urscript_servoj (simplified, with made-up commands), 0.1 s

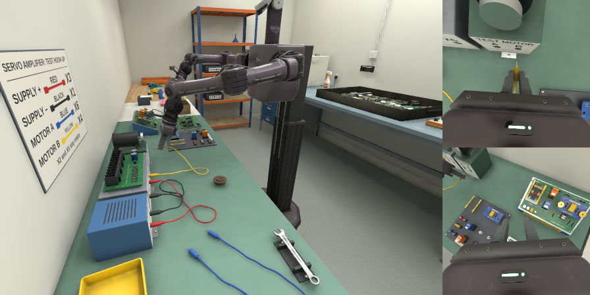R joints 86 84 -84 108 -50 7 82, 554 -325 225, 55 39 -74, 58 -82 0, 32. L joints 83 19 -97 68 -64 -20 137, 652 90 72, 39 1 -92, 2 -100 0, 12. Torso joints 730. Base. Camera 646 1064 505, -26 -87 -43, -96 29 0
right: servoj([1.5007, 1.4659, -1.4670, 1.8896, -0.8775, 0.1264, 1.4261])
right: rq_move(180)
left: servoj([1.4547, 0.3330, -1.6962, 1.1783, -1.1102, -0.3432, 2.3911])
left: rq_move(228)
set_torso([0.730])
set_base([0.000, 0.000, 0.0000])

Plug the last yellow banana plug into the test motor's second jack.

right: servoj([1.5011, 1.4666, -1.4666, 1.8920, -0.8773, 0.1261, 1.4269])
left: servoj([1.4350, 0.3107, -1.7037, 1.1193, -1.0662, -0.3338, 2.3503])
left: rq_move(255)
set_base([0.000, 0.000, -0.0004])
